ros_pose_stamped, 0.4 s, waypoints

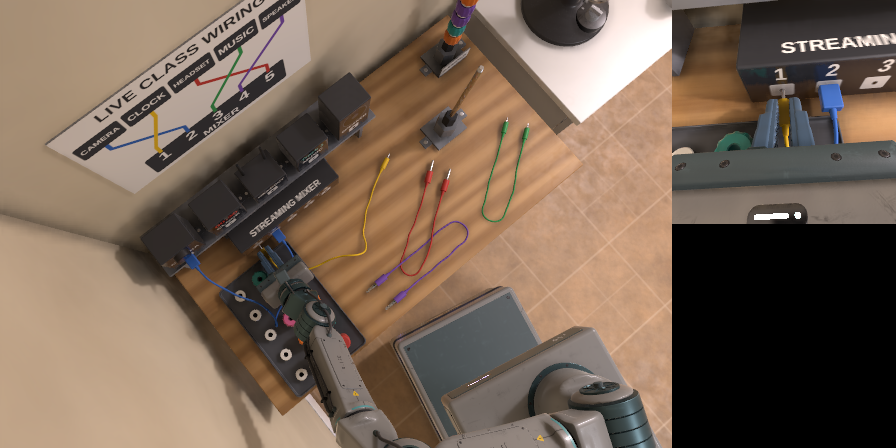R 622 423 29, 83 16 -53, 21 -98 2, 11. Camera 455 333 1206, 13 -7 -99, -45 -89 0
pose: {position: {x: 0.6222, y: 0.4234, z: 0.0288}, orientation: {x: -0.870, y: -0.095, z: -0.482, w: 0.042}}
gripper: {position: 0.0106}

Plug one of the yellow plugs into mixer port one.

pose: {position: {x: 0.6266, y: 0.4263, z: 0.0293}, orientation: {x: -0.870, y: -0.098, z: -0.481, w: 0.045}}
gripper: {position: 0.0000}
